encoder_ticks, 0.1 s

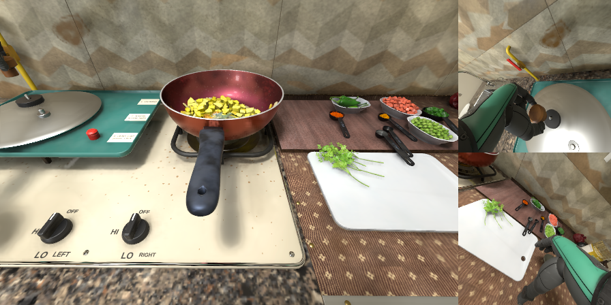R joints 15 57 53 125 73 -111 7, 390 -451 105, 0 0 -100, 100 0 0, 96, tips 15 -12 123, 21 106 124, 4 106 125, -13 107 122, -28 104 102. L joints 101 42 -29 61 26 -103 27, 657 488 190, 0 1 -100, -77 -64 0, 22, tips 15 -20 124, 16 -70 125, 6 -45 62, -10 -43 56, -22 -42 51. Torso joints 130. Base. Head 0 24. Camera 217 0 305, 76 0 -65, 0 -100 0
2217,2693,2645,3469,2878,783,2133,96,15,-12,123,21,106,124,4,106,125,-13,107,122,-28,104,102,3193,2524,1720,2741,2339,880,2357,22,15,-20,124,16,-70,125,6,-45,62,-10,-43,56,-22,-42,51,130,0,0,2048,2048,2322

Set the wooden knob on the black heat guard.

2217,2693,2645,3470,2878,783,2133,96,15,-12,123,21,106,124,4,106,125,-13,107,122,-28,104,102,3181,2528,1723,2749,2342,883,2362,7,16,-33,122,17,-57,122,6,-44,63,-11,-43,55,-21,-42,51,130,0,0,2048,2048,2322
